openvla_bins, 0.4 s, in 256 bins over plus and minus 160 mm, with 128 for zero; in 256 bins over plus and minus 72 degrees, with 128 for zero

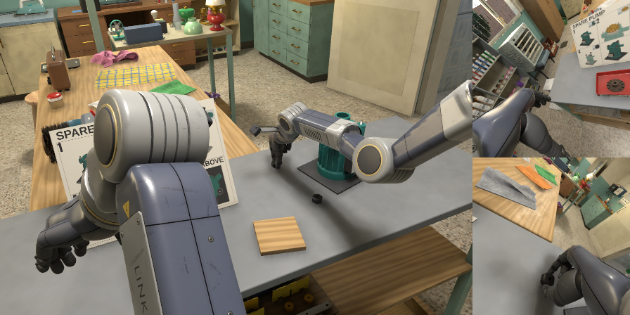R 127 13 1186, 4 84 53, -17 -52 84, 10, tips 15 29 124, 16 64 125, 6 44 71, -10 40 63, -21 39 57. L -148 129 442, 5 85 53, 89 20 -40, 96, tips 15 12 123, 21 -106 124, 4 -106 125, -13 -107 122, -28 -104 102. Base. Camera 667, -4 -85 -53

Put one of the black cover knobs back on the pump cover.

137 102 112 127 120 123 0 128 129 128 128 127 128 128 128 126 128 128 126 128 128 126 128 128 128 128 128 128 255 128 128 128 128 128 128 128 128 128 128 128 128 128 128 128 128 128 128
